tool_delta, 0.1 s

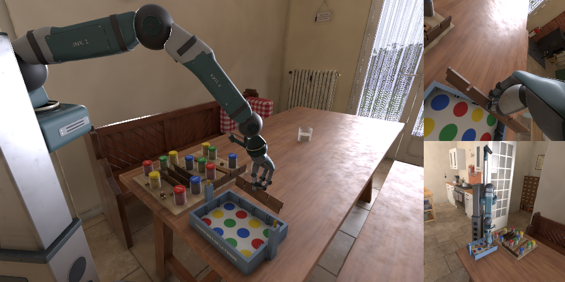R 145 437 616, -26 94 -24, 86 34 37, 0, tips 15 39 124, 24 54 126, 6 55 125. Base. Camera 1303, -1 39 92, 100 2 0

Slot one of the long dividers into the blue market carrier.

R480451502515498487501t501513495i498493497m500495497 B500500500
